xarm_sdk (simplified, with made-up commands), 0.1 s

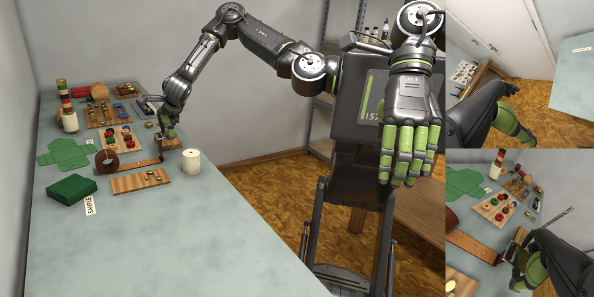R 71 -662 949, -2 -2 -100, -72 -69 3, 30, tips 16 16 109, 16 78 109, 6 45 63, -10 43 57, -22 42 51. L 421 -65 1150, 0 0 -100, -100 0 0, 96, tips 15 12 123, 21 -106 124, 4 -106 125, -13 -107 122, -28 -104 102. Base. Camera 941 -174 1400, -85 -28 -45, -32 95 1
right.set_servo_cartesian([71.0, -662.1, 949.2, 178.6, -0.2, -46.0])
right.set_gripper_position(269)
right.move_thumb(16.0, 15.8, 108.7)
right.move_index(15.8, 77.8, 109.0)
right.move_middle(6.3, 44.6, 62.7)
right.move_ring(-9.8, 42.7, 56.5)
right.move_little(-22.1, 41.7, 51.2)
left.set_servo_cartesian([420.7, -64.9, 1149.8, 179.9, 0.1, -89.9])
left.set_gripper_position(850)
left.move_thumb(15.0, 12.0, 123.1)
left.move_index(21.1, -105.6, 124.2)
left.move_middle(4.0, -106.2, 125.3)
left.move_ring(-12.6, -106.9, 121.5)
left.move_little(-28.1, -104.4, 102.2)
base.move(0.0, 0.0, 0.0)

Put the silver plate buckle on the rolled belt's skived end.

right.set_servo_cartesian([71.0, -661.8, 939.8, 180.9, -0.2, -46.0])
right.set_gripper_position(136)
right.move_thumb(16.6, 28.9, 105.5)
right.move_index(17.5, 65.4, 105.0)
right.move_middle(6.3, 44.7, 62.7)
right.move_ring(-9.9, 43.1, 57.2)
right.move_little(-21.7, 41.8, 51.8)
left.set_servo_cartesian([420.9, -64.9, 1149.8, 179.9, 0.0, -89.9])
base.move(0.1, 0.1, 0.0)
